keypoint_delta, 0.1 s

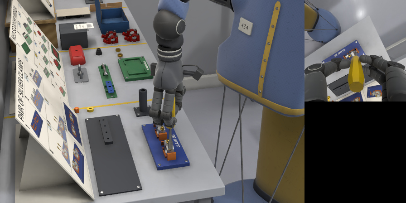R 36 678 1112, 1 100 0, -39 0 -92, 19, tips 0 -22 158, 15 19 160, -15 20 160. Base. Camera 813, -1 49 87, 100 2 0

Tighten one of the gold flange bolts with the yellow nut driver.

R500501500499500506501500496t500499500i500501500m500501500 B500500500
